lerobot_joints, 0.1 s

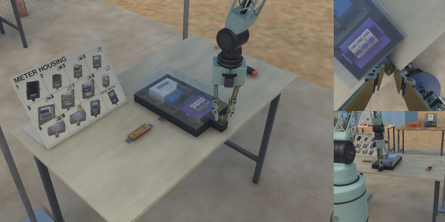R joints 0 38 125 0 18 -129, 648 -2 80, 0 0 -100, -78 -63 0, 33. Torso joints 158. Camera 82 963 966, 52 -58 -62, -74 -67 0
{"j1.pos": 0.2, "j2.pos": 37.7, "j3.pos": 124.6, "j4.pos": 0.1, "j5.pos": 17.8, "j6.pos": -129.2, "grip.pos": 19, "t1.pos": 157.6}

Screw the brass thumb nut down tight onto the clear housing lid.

{"j1.pos": 0.2, "j2.pos": 37.8, "j3.pos": 124.7, "j4.pos": -0.1, "j5.pos": 17.7, "j6.pos": -149.4, "grip.pos": 19, "t1.pos": 157.6}
